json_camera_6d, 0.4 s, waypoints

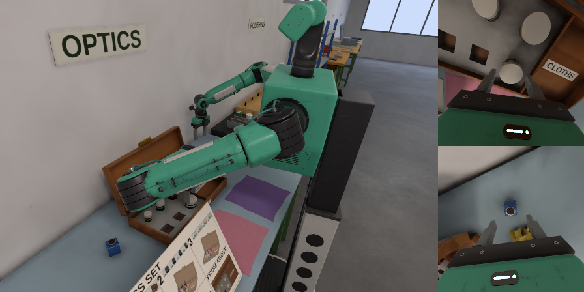R -111 -61 1547, -7 87 48, 62 -34 71, 68. L -125 215 1149, -5 87 48, 23 -46 86, 66. Base. Camera 829, 6 -87 -48
{"right": {"position": [-0.111, -0.061, 1.547], "rotation": [-0.783, -0.346, 0.517, 0.619, -0.340, 0.708], "gripper": 0.068}, "left": {"position": [-0.125, 0.215, 1.149], "rotation": [-0.971, -0.158, 0.182, 0.235, -0.460, 0.856], "gripper": 0.066}, "base": [0.000, 0.000, 0.000]}

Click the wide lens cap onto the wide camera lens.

{"right": {"position": [-0.111, -0.060, 1.547], "rotation": [-0.783, -0.346, 0.517, 0.619, -0.341, 0.708], "gripper": 0.068}, "left": {"position": [-0.125, 0.226, 1.156], "rotation": [-0.971, -0.159, 0.181, 0.235, -0.459, 0.857], "gripper": 0.066}, "base": [0.000, 0.000, 0.000]}
